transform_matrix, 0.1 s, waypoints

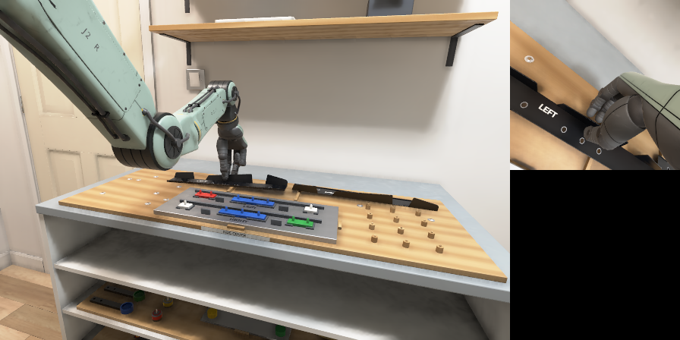R 597 430 45, -16 -18 -97, 76 61 -23, 18, tips 19 38 149, 31 75 150, 8 75 150, -14 48 80. Base. Camera 157 -350 312, 55 79 -27, 82 -57 3
matrix: -0.633 0.758 -0.157 0.597 0.773 0.609 -0.177 0.430 -0.039 -0.233 -0.972 0.045; gripper: 0.018; thumb: 0.019 0.038 0.149; index: 0.031 0.075 0.150; middle: 0.008 0.075 0.150; ring: -0.014 0.048 0.080
base: 0.000 0.000 0.000

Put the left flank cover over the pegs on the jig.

matrix: -0.633 0.758 -0.157 0.597 0.773 0.609 -0.177 0.430 -0.039 -0.234 -0.972 0.044; gripper: 0.004; thumb: 0.020 0.045 0.149; index: 0.031 0.065 0.150; middle: 0.008 0.067 0.150
